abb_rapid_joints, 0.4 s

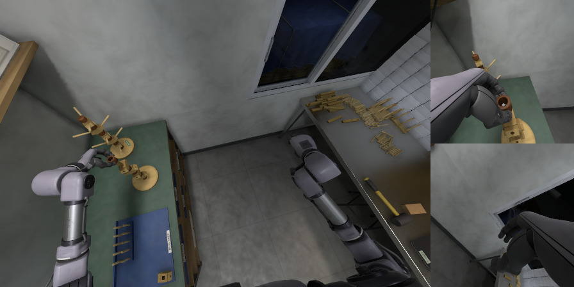R joints -20 40 130 0 -65 20, 418 -435 370, 19 -39 -90, 98 6 18, 43, tips 15 18 124, 23 76 125, 5 76 125, -11 40 66, -27 38 59. L joints 7 36 109 33 -70 40, 538 401 367, 14 -34 -93, -93 -37 -1, 26, tips 16 -25 124, 22 -66 125, 5 -66 125, -12 -43 56, -28 -40 51. Torso joints 742. Base. Camera 221 -13 985, 43 -9 -90, -21 -98 0
T_ROB_R: MoveAbsJ [-19.9,40.2,130.0,0.3,-65.1,20.2], vmax, fine, tool0;
T_ROB_R: g_MoveTo 43.3;
T_ROB_R: Set_thumb [15.0,17.6,124.1];
T_ROB_R: Set_index [23.1,76.2,125.2];
T_ROB_R: Set_middle [5.0,75.5,125.1];
T_ROB_R: Set_ring [-11.3,39.7,65.6];
T_ROB_R: Set_little [-27.1,37.9,59.2];
T_ROB_L: MoveAbsJ [7.1,35.6,109.1,33.3,-70.0,40.4], vmax, fine, tool0;
T_ROB_L: g_MoveTo 25.7;
T_ROB_L: Set_thumb [15.6,-25.3,124.1];
T_ROB_L: Set_index [22.2,-66.2,124.9];
T_ROB_L: Set_middle [5.0,-65.9,125.3];
T_ROB_L: Set_ring [-11.8,-43.1,55.6];
T_ROB_L: Set_little [-27.8,-40.3,50.5];
Set_torso [742.3];
Set_base [0.0,0.0,0.0];

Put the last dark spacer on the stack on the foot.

T_ROB_R: MoveAbsJ [-20.0,40.5,130.0,0.3,-65.1,20.4], vmax, fine, tool0;
T_ROB_R: Set_thumb [14.9,17.7,124.1];
T_ROB_R: Set_index [23.4,75.8,124.9];
T_ROB_R: Set_ring [-11.5,40.5,64.9];
T_ROB_R: Set_little [-27.4,37.8,59.3];
T_ROB_L: MoveAbsJ [6.5,34.7,108.0,32.6,-68.7,39.5], vmax, fine, tool0;
T_ROB_L: g_MoveTo 11.0;
T_ROB_L: Set_thumb [17.0,-41.3,120.0];
T_ROB_L: Set_index [21.7,-60.2,123.2];
T_ROB_L: Set_middle [5.0,-57.8,122.4];
T_ROB_L: Set_ring [-11.7,-43.2,55.5];
T_ROB_L: Set_little [-27.6,-40.3,50.5];
